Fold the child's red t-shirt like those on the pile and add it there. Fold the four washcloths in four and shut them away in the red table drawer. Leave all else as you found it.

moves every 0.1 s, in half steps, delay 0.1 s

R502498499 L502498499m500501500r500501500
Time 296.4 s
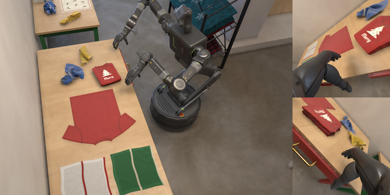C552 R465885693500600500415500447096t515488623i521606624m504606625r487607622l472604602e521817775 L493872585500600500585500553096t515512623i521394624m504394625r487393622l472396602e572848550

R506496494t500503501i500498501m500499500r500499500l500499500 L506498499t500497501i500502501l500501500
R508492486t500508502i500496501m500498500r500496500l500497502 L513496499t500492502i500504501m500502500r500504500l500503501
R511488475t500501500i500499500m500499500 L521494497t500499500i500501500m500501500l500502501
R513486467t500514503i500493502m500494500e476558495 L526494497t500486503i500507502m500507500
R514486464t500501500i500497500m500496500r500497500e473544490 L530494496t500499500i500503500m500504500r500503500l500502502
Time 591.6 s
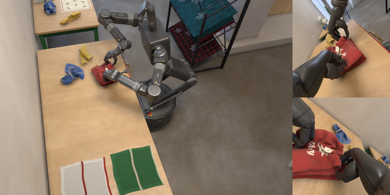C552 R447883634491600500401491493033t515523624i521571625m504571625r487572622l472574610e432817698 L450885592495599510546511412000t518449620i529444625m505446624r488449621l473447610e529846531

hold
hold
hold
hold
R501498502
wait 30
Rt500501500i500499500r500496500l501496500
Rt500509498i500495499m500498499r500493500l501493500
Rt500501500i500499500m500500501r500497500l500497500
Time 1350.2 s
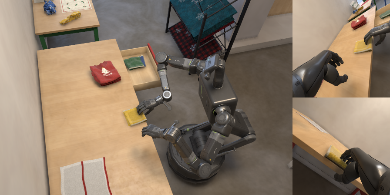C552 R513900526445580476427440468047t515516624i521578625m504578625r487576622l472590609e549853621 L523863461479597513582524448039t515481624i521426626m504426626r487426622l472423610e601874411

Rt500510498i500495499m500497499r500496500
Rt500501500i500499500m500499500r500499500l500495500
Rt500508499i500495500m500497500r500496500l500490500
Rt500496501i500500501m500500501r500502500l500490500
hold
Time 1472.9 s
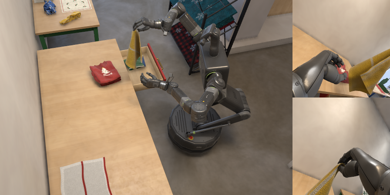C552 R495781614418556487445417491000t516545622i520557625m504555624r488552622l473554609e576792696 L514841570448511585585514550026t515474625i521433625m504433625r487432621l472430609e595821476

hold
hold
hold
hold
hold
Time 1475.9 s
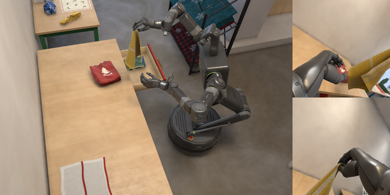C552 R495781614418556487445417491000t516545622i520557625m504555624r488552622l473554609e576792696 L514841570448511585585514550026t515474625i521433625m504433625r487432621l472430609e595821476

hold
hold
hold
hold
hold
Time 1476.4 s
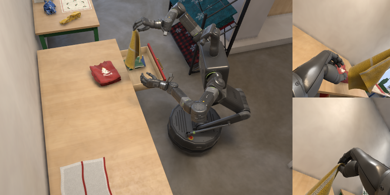C552 R495781614418556487445417491000t516545622i520557625m504555624r488552622l473554609e576792696 L514841570448511585585514550026t515474625i521433625m504433625r487432621l472430609e595821476

hold
hold
hold
L501494509500504500500e493480508
Re500500500 L497488515498508497500e493454516
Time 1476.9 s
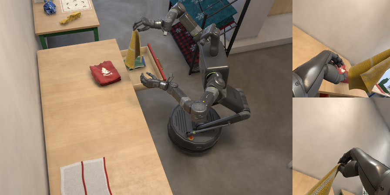C552 R495781614418556487445417491000t516545622i520557625m504555624r488552622l473554609e576792696 L514841570448511585585514550026t515474625i521433625m504433625r487432621l472430609e594820477

L495482524497512495500e491436524
L494480529496516493500e493432527
L493474532496518493500e496434528
L493476532493518492500e496444528
L494474534493518492500e495454526
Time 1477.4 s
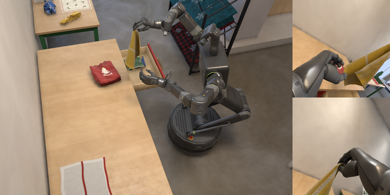C552 R495781614418556487445417491000t516545622i520557625m504555624r488552622l473554609e576792696 L513838575458514590591511540026t515474625i521433625m504433625r487432621l472430609e593808481

L494476534493516492500e494464522
L496480528496514493500e494476517
L496484521497510495500e495486512
L497490511499506498500e497492506
L500494504
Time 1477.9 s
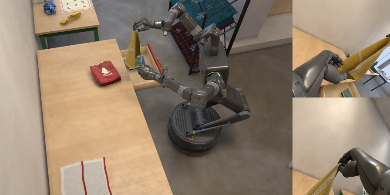C552 R495781614418556487445417491000t516545622i520557625m504555624r488552622l473554609e576792696 L512833583472521594596507527026t515474625i521433625m504433625r487432621l472430609e592800487

hold
hold
hold
hold
hold
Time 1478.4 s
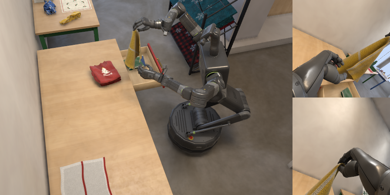C552 R495781614418556487445417491000t516545622i520557625m504555624r488552622l473554609e576792696 L512833583472521594596507527026t515474625i521433625m504433625r487432621l472430609e592799487

hold
hold
hold
hold
hold
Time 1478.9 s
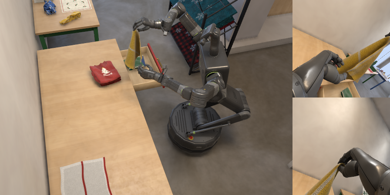C552 R495781614418556487445417491000t516545622i520557625m504555624r488552622l473554609e576792696 L512833583472521594596507527026t515474625i521433625m504433625r487432621l472430609e592799487

hold
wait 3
L501498506
L498500513t500499500
L496500521
L495502526
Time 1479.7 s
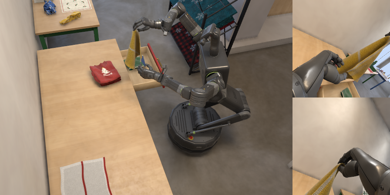C552 R495781614418556487445417491000t516545622i520557625m504555624r488552622l473554609e576792696 L511833585472521594596507527026t515474625i521433625m504433625r487432621l472430609e590799489

L494502529e477488528
L492504530e476486530
L492502530e477486532
L494504529e479488531
L493502527e480488530
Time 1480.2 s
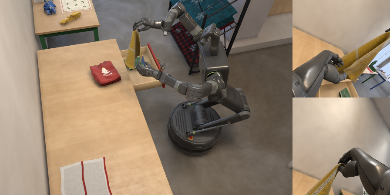C552 R495781614418556487445417491000t516545622i520557625m504555624r488552622l473554609e576792696 L509835592472521594596507527025t515473625i521433625m504433625r487432621l472430609e584796496

L493502527t500499500r500501500l500501500e480488533
L493502527i500501500m500501500e480488533
L494504529e481488534
L495502524e486490527
L497500518e489494520
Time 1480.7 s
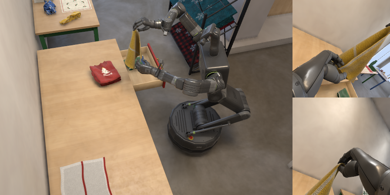C552 R495781614418556487445417491000t516545622i520557625m504555624r488552622l473554609e576792696 L507836599472521594596507527024t515472625i521434625m504434625r487433621l472431609e580793503

L498496508e494496510
L502498503e497498506
hold
hold
hold
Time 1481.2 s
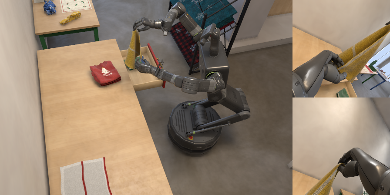C552 R495781614418556487445417491000t516545622i520557625m504555624r488552622l473554609e576792696 L506836600472521594596507527024t515472625i521434625m504434625r487433621l472431609e580792505

hold
hold
L502498499
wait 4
Lt500498500r500502500l501503500
Lt500491498i500504499m500502499
Lt500498500i500501500m500501500r500502500
Lt501492498i500505499m500503499
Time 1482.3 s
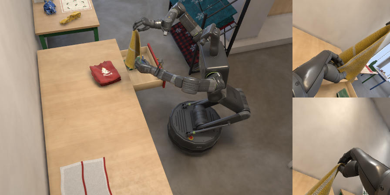C552 R495781614418556487445417491000t516545622i520557625m504555624r488552622l473554609e576792696 L506836600472521594596507527017t515467624i521436625m504435625r487435621l473434609e579792505

Lt500502501i500500501m500501501r500502500l500502500
Lt500501500m499500500r500503500
Lt500494498i500503499m500502499
Lt500501500i500501500m500501500r500501500
Lt500496499i500503499m500502500r500503500l500503500
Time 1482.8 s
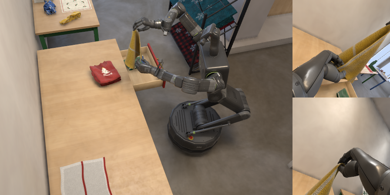C552 R495781614418556487445417491000t516545622i520557625m504555624r488552622l473554609e576792696 L506836600472521594596507527011t516464623i521439625m504437624r488438621l473436609e580792505

Lt499504502i500500501m500500501r500502500
Lt500502501r500502500
Lt501494498i500504499m500502499
Lt500499500i500502500m500502500
Lt500497500i500502500m500501500
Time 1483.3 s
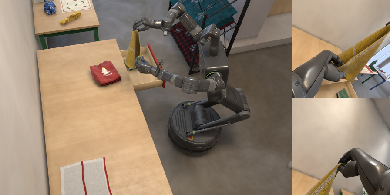C552 R495781614418556487445417491000t516545622i520557625m504555624r488552622l473554609e576792696 L506836600472521594596507527007t516462623i521441625m504439625r488440621l473439609e580792505

Lt500493498i499504499m500502500
Lt500502501i499500500m500502500
Lt500502501i500499500m500501500r500502500l500502500
Lt500496499i500503499m500501499r500505500l500505500
Lt501485494i500509497m500503498r500505500
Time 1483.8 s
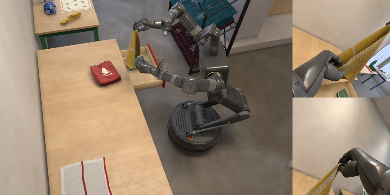C552 R495781614418556487445417491000t516545622i520557625m504555624r488552622l473554609e576792696 L506836600472521594596507527006t515462624i521442625m504440625r487442622l473441609e580792505

Lt502481492i500511496m500505498
Lt500505501i500497501m500500501r500499500l500499500
Lt500498500i500501500m500498501r500500501l500500499
Lt501490496i499506498m501500500r500501500
Lt502483494i499509497m500503499r500501500l500501500
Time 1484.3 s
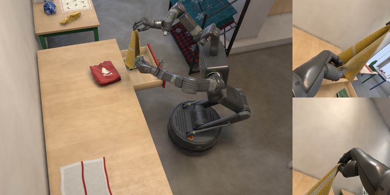C552 R495781614418556487445417491000t516545622i520557625m504555624r488552622l473554609e576792696 L506836600472521594596507527001t515458622i521443625m504442624r487445622l473443609e580792505

hold
Lt502485494r500501500
Li500511496m500502499l500502500
Lt502485493
Lr500501500
hold
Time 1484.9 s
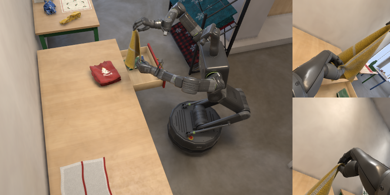C552 R495781614418556487445417491000t516545622i520557625m504555624r488552622l473554609e576792696 L506836600472521594596507527000t515456622i521443625m504445623r487447622l472445609e580792505

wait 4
R502496499 L501496495496502505500
R501496497501500497500 L501496490493504511500
R501498495 L500496484486508520500
R502498492501500495500 L500496479482508524500
R500500493500500493500 L499496478481510527500
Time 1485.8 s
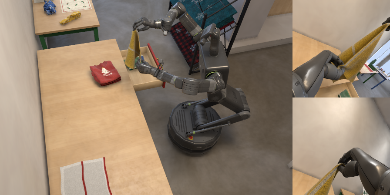C552 R494781614419557487444418491000t516545622i520557625m504555624r488552622l473554609e576791695 L506836598474524593596517523000t515456622i521443625m504445623r487447622l472445609e580794502

R501498495500498493500 L499494478481510527500
R500500496501498495500 L500496479481510527500
R500498496501500495500 L500494479481510527500e508526470
R501500497501500495500 L500494479481510527500e506538466
R502502496501500495500 L499492478481510527500e507548461
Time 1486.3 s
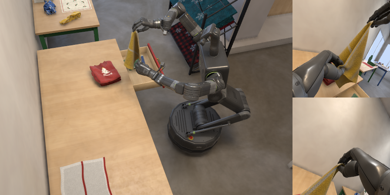C552 R494782612423562487439422490000t516545622i520557625m504555624r488552622l473554609e575790693 L505835592475534591590542510000t515456622i521443625m504445623r487447622l472445609e582800495

R501504497500500493500 L500492477481508527500t502486494e509552460
R501502497500500493500 L500492477481508527500
R502502499501500495500 L501490478479510528500
R502504499501500495500 L501492478479510528500
R502504499501500495500 L500492479481510527500
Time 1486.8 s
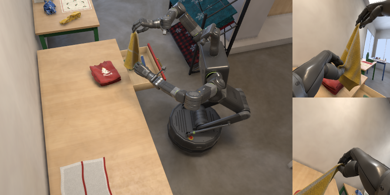C552 R494783611426566488435425489000t516545622i520557625m504555624r488552622l473554609e575790692 L505834587473541587580560496000t515456622i521443625m504445623r487447622l472445609e585809488

R502504499500500493500 L499492478481510527500
R502504499501500495500 L501492478481510527500
R501506502501498495500 L501492478481510527500
R503506501501498495500e503496498 L502492480479510528500
R502508503500500493500 L501492478479510528500
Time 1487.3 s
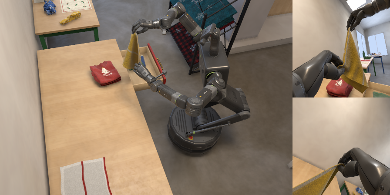C552 R494785611430570488431429487000t516545622i520557625m504555624r488552622l473554609e575789691 L504833580469549581561576478000t515456622i521443625m504445623r487447622l472445609e588814483

R501506502500500493500 L501490478479510528500
R503506501500500493500 L501490478481510527500
R503508501501500495500 L504492479479510528500e505486501
R501510502501500495500 L503492477481510527500e503498498
R501510502501500495500 L501490478482506524500t502486494e508502493
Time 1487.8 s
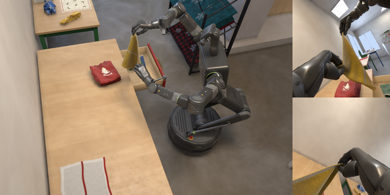C552 R494788611434574489427433487000t516545622i520557625m504555624r488552622l473554609e575789690 L504832574463554575540583460000t515456622i521443625m504445623r487447622l472445609e590810483

R501510502500500493500 L500492477482502517500e513490495
R505514504501500490500 L501490478484490505500e519484493
R504518507501498490500 L503488477486480492500
R508522509501498490500 L504486479486474485500
R509530511502500487500 L502486480487472482500
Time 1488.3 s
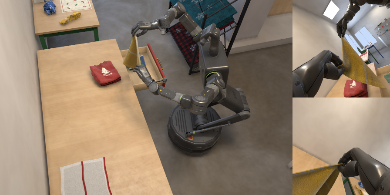C552 R494791611439578489423438486000t516545622i520557625m504555624r488552622l473554609e575789690 L503830569456560567536580451000t515455622i521443625m504445623r487447622l472445609e594808481

R510534513502500487500 L501486481487472482500
R508536514502500487500 L501486481488472484500
R509536511503498489500 L501486478486472485500
R510536508503498489500 L502486480486472485500
R508534507501500490500 L502486480489474485500
